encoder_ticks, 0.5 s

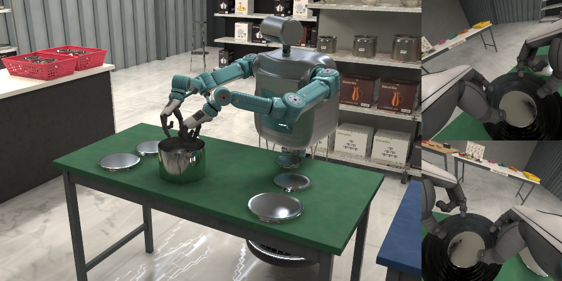R joints 88 6 -53 51 51 -64 44, 725 -22 172, 0 40 -92, 100 0 0, 31, tips 15 15 124, 15 78 125, 6 44 75. L joints 89 14 -59 56 58 -63 43, 725 68 172, 0 -39 -92, -100 0 0, 32, tips 15 -14 125, 15 -79 126, 6 -44 74. Torso joints 236. Base. Camera 1690 1415 803, -58 -73 -36, -78 63 -1
3044,2119,1440,2629,2625,1314,2544,31,15,15,124,15,78,125,6,44,75,3057,2212,1374,2688,2705,1332,2543,32,15,-14,125,15,-79,126,6,-44,74,236,0,0,2048

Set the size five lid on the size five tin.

3043,2120,1439,2634,2624,1313,2546,31,15,16,124,15,78,125,6,44,74,3056,2214,1374,2692,2705,1331,2545,32,15,-15,125,15,-79,126,6,-44,74,236,-54,2,2105
